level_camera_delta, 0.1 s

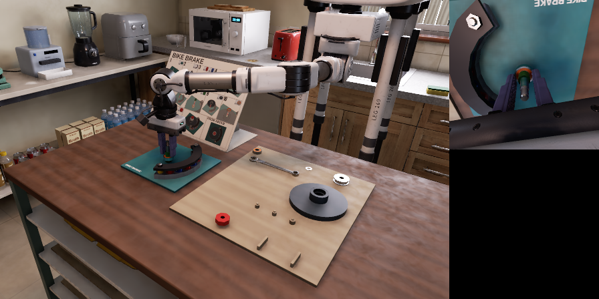R -166 488 910, 0 100 0, -89 0 46, 26. Base. Camera 536, 1 46 89, 100 -2 0

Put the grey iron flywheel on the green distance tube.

R500486500500500500500
